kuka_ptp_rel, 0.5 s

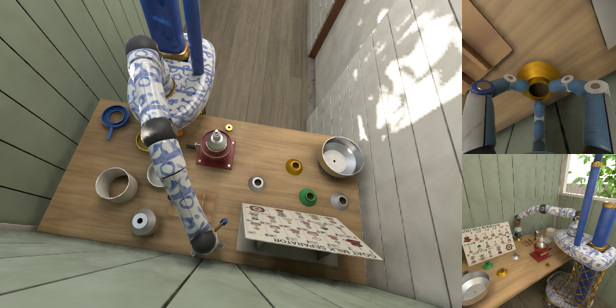R joints -26 80 13 42 -15 59 13, 606 319 28, 0 0 -100, 92 40 0, 35, tips 0 -26 132, 22 13 132, -22 13 132. Torso joints 574. Base. Camera 606 359 942, -39 -1 -92, -16 99 6

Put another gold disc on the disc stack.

PTP_REL {A1 0.22, A2 -19.83, A3 0.24, A4 28.71, A5 0.18, A6 -8.37, A7 5.97}
GRIP(20.4)
SET_thumb({thumb_x 0.0, thumb_y 1.3, thumb_z -0.8})
SET_index({index_x -3.7, index_y -1.4, index_z -2.0})
SET_middle({middle_x 2.5, middle_y -2.1, middle_z -1.6})
